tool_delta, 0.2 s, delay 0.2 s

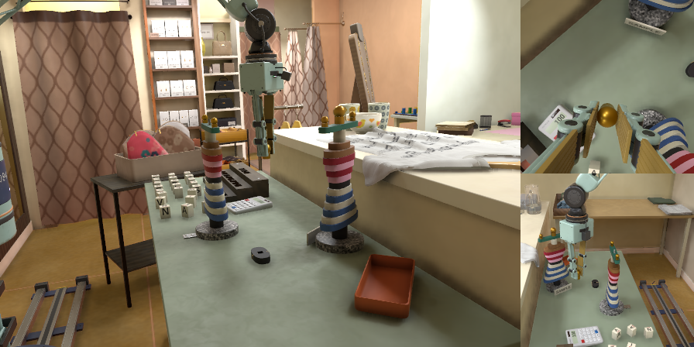R 8 183 1185, 1 100 0, -48 1 -87, 28. Base. Camera 416, -1 22 98, 100 4 0

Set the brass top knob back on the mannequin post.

R487520407500499488492
